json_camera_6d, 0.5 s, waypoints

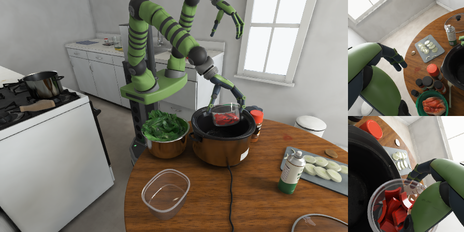R 212 -24 800, 4 100 8, 100 -4 1, 117, tips 15 -26 142, 23 106 143, 6 106 144. L 253 -405 948, 4 85 52, -81 -28 52, 118, tips 15 27 141, 23 -110 144, 6 -110 144. Camera 1430, -4 -86 -52
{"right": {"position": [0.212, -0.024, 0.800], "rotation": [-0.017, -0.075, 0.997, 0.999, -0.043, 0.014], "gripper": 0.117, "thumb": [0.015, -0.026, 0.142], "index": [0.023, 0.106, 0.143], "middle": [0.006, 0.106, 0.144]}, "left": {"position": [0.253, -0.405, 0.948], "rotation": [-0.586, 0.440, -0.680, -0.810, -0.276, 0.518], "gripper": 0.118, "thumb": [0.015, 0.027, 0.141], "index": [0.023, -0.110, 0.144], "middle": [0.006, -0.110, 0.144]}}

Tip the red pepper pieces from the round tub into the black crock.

{"right": {"position": [0.209, -0.017, 0.847], "rotation": [0.005, 0.344, 0.939, 0.999, -0.040, 0.009], "gripper": 0.102, "thumb": [0.016, -0.015, 0.146], "index": [0.021, 0.096, 0.145], "middle": [0.006, 0.103, 0.144]}, "left": {"position": [0.254, -0.405, 0.948], "rotation": [-0.586, 0.439, -0.681, -0.810, -0.275, 0.519], "gripper": 0.118, "thumb": [0.015, 0.027, 0.141], "index": [0.023, -0.110, 0.144], "middle": [0.006, -0.110, 0.144]}}
